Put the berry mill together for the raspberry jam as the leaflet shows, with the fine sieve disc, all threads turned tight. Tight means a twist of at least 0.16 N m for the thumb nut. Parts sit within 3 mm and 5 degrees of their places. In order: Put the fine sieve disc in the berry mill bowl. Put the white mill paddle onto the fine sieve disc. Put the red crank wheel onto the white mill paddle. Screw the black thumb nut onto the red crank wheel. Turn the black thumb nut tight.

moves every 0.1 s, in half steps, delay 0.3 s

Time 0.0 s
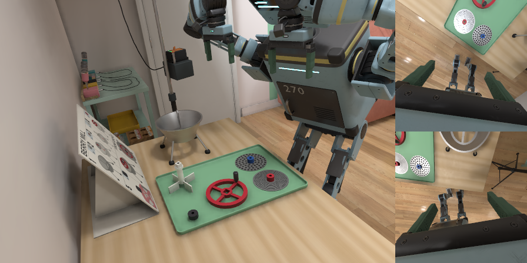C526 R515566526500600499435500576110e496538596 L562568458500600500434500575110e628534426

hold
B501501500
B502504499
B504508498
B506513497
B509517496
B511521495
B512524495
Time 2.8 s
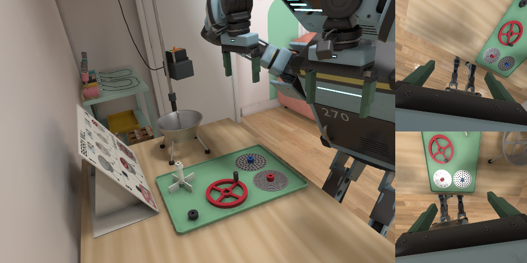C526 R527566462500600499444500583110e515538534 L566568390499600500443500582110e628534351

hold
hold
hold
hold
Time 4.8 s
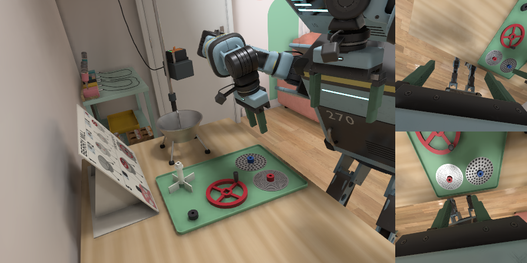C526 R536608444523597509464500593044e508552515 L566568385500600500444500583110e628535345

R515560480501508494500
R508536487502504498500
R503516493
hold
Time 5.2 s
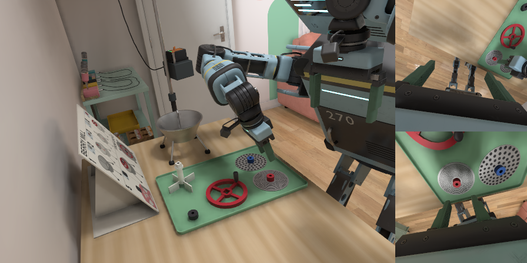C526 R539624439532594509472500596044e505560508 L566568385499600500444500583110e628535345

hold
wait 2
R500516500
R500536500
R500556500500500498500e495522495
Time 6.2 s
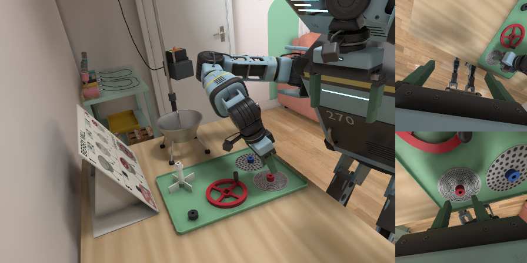C526 R540634437533594509473500596044e504566505 L566567385499600500444500583110e628534345

hold
hold
R500500500498500500460
R500500500498500500460
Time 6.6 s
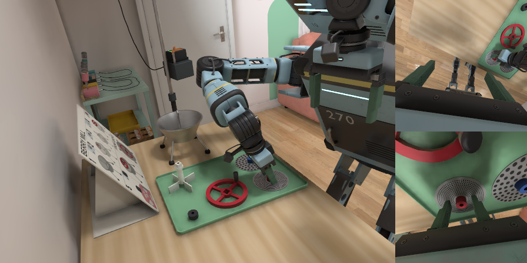C526 R540643437533594509473500596044e503570504 L566568385499600500444500583110e628534345

R500500500500500500460
R500500500500500500469
hold
hold
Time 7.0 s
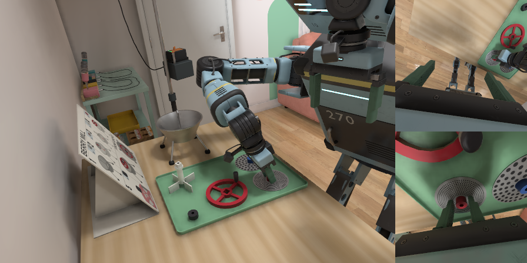C526 R540643437533594509473501596023e503570504 L566568385499600500444500583110e628534345

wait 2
R500484500
R498464500500502500500
R493436507500510500500
R484416514502518500500e506458540
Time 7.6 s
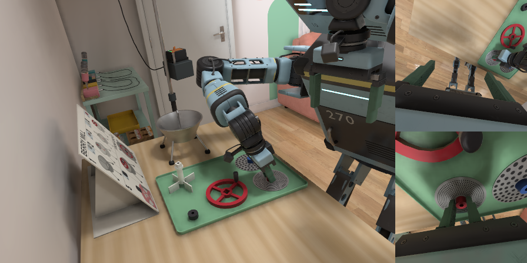C526 R540641437533594509473501596023e503569505 L566568385499600500444500583110e628534345

R470412529502522500500e508456557
R455416539500526500500e511464573
R448422546500530500500e512476581
R445430551502532500500e516480579
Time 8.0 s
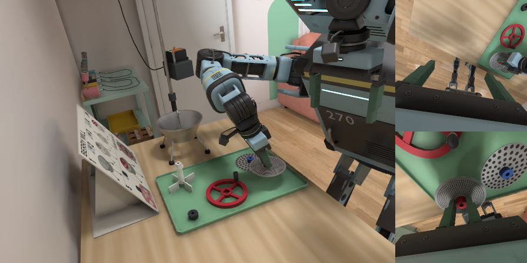C526 R536625441534594505485500599023e505561513 L566568385499600500444500583110e628535345

R441436553502534500500
R439440553500536500500
R441444555500536500500
R441448555502536500500
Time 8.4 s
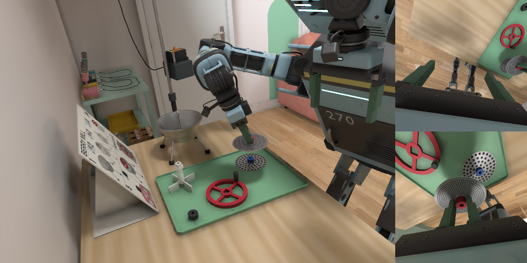C526 R526610451534594498506500600023e507557527 L566568385499600500444500583110e628535345

R439450553502536502500e522496553
R439454553500536502500e523496549
R439458555500536500500e518506542
R436462558502536500500e514520538
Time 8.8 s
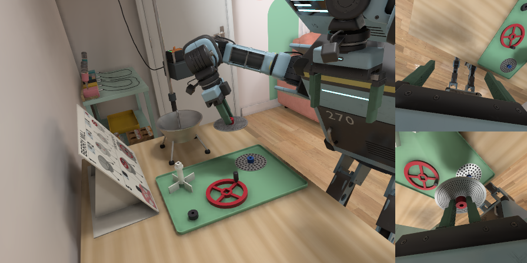C526 R511597465532594487537500593023e513557545 L566567385499600500444500583110e628534345

R432466561500536500500
R431474565500536500500
R427480567502534502500
R423488568502534502500
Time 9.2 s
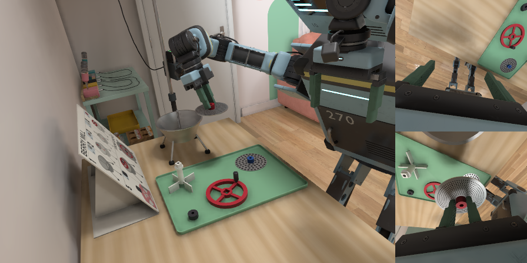C526 R499589476528594480558500581023e516559552 L566568385499600500444500583110e628534345

R423504568500532500500
R425520568500528500500
R434536560500524502500e509514517
R447544550502520502500e508512515
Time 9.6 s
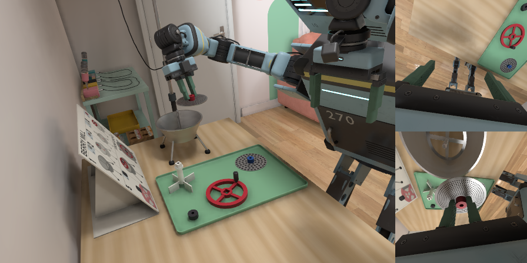C526 R482585491522594473578500563023e518562558 L566568385499600500444500583110e628534345

R464538532500512502500
R480528517500506500500
R491514507
hold
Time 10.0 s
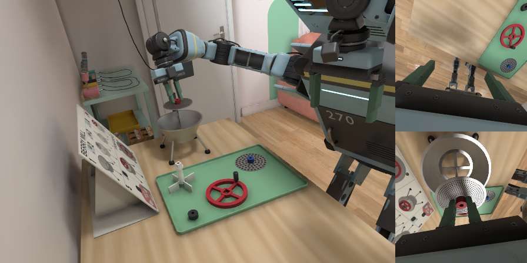C526 R469593504517594470587500549023e520566561 L566567385499600500444500583110e628534345

hold
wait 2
R504506499500500502500
R506512501
R504518501
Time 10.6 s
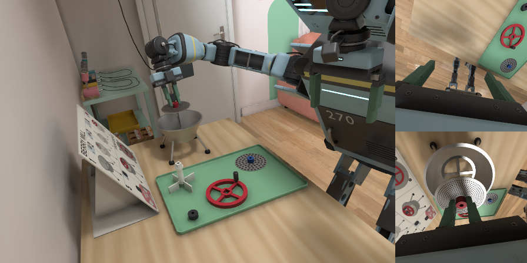C526 R467596505516594470588500547023e520567562 L566568385499600500444500583110e628534345

R500522502
R500524500
R500522500
R500512500
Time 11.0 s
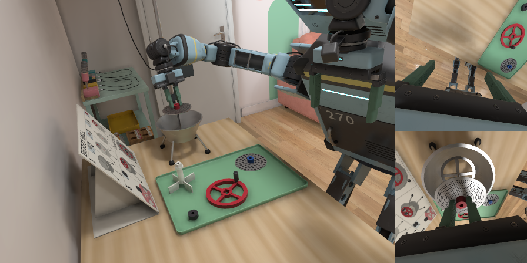C526 R468598505516594470588501547023e521568563 L566568385499600500444500583110e628534345

hold
hold
R500514500
R500532500
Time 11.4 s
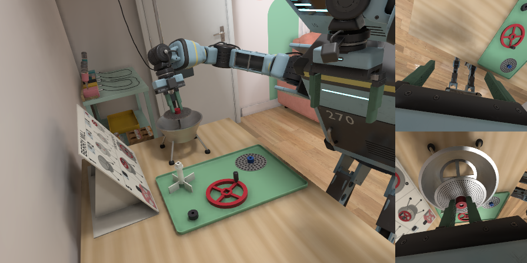C526 R468603505516594470588500547023e521570564 L566568385499600500444500583110e628534345

R500550500
R502562500
R502568500
R500564500
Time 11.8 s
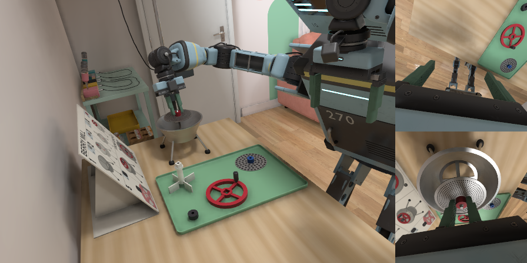C526 R468606505516594470588501547023e521571565 L566568385499600500444500583110e628534345

R500552500
R500538500
R500520500
R500508500500500500521
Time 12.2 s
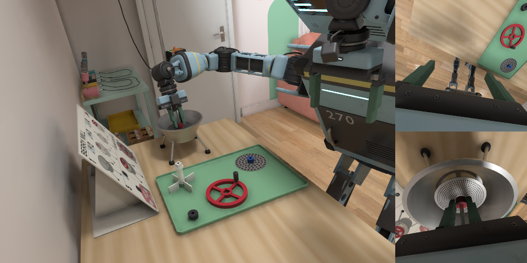C526 R468622505516594470588500547023e522576566 L566568385499600500444500583110e628534345

hold
hold
hold
hold
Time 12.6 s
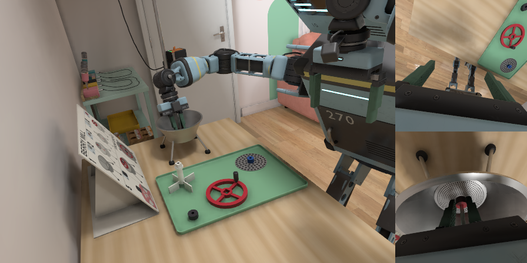C526 R468626505516594470588500547023e522576566 L566568385499600500444500583110e628534345

hold
R500484500
R500462500
R500434500e499478496 Le502500500
R500410500
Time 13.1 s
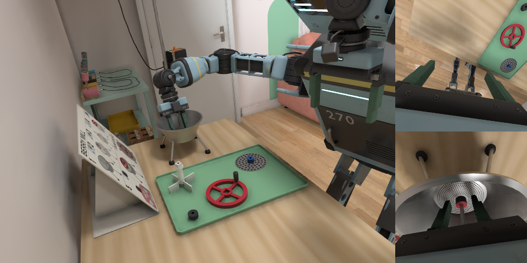C526 R468626505516594470588500547044e522576566 L566568385499600500444500583110e628534345

R500396498
R501396494500500500492
R500410472500498498500
R500432443498494498500
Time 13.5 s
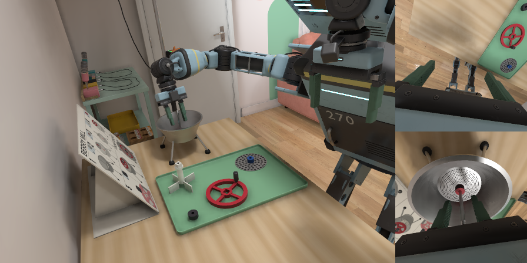C526 R468612505516594470588501547044e522572565 L566568385499600500444500583110e628534345

R500464417498492498500e474464447
R502492401498492498500e473472443
R503512394496490499500e471480438
R503528396495490497500
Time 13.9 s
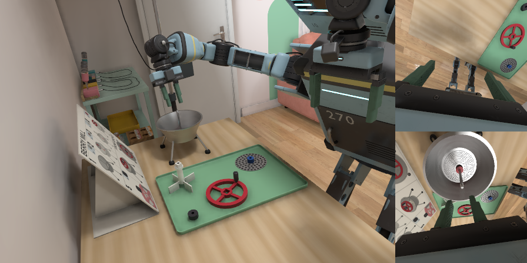C526 R468592499517594469587501549036e518565559 L566567385499600500444500583110e628534345

R502538401495490497500
R500546403496490499500
R500552407496490499500
R503554409495492497500
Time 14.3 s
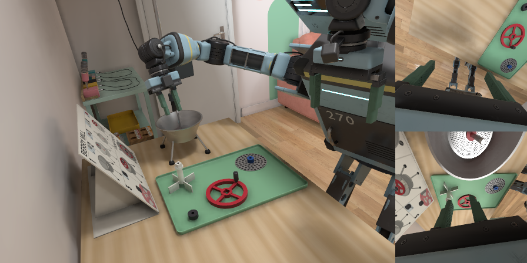C526 R468594477521593469583500555036e512561545 L566568385500600500444500583110e628534345

R502556417496494499500
R500552429498494500500
R501538449498496500500e492510457
R502524469e497504476
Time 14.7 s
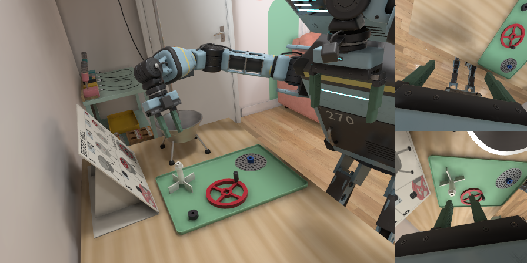C526 R469605455525591468579500561036e506564530 L566568385499600500444500583110e628534345

R500510488
hold
hold
hold
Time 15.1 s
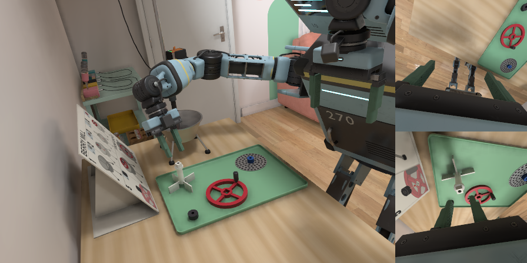C526 R469614443527591467577500564036e504566520 L566568385499600500444500583110e628534345

R502508500
R504520499
R502534500
R500540500
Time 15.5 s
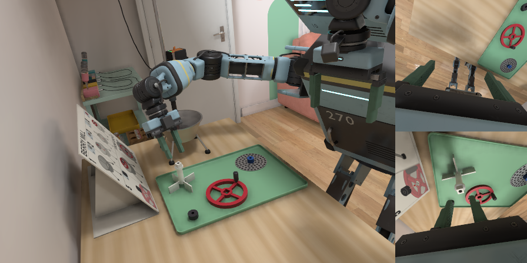C526 R469614443526591467577501564036e504567520 L566568385499600500444500583110e628534345

R500532500
R500518500
R500508502
hold
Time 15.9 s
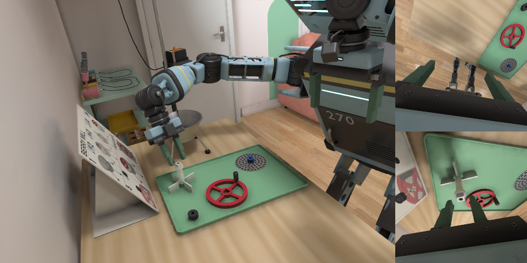C526 R469622443526591467577500564036e503570520 L566568385499600500444500583110e628534345

R500500500
R500500498500500498464
hold
R500500500
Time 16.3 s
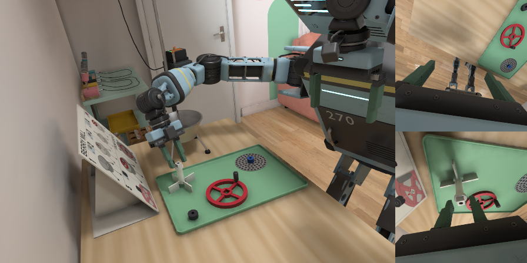C526 R469623443526591467577500563036e503571521 L566568385499600500444500583110e628534345

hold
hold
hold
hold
